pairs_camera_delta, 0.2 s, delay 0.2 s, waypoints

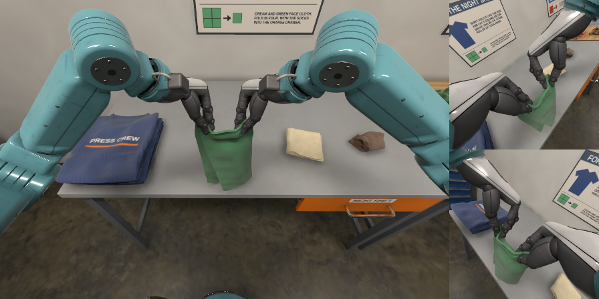R 38 -48 416, -29 72 64, -33 -70 64, 0, tips 12 42 124, 22 52 126, 5 60 122. L -39 -49 415, 28 72 63, -34 69 -64, 0, tips 13 -42 125, 22 -53 126, 4 -61 122. Base. Head 0 49. Camera 1399, 0 -66 -75

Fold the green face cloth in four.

R: position x=+0 y=+33 z=-13 rotation rx=-0.5 ry=-0.3 rz=-0.3 thumb thumb_x=+8 thumb_y=+37 thumb_z=-21 index index_x=-5 index_y=-31 index_z=-17 middle middle_x=+0 middle_y=-4 middle_z=-1 | L: position x=-2 y=+33 z=-13 rotation rx=-0.6 ry=+0.0 rz=+0.7 thumb thumb_x=+7 thumb_y=-41 thumb_z=-23 index index_x=-5 index_y=+31 index_z=-18 middle middle_x=+1 middle_y=+4 middle_z=-1 | base forward=+0 left=+0 turn_left=+0.0
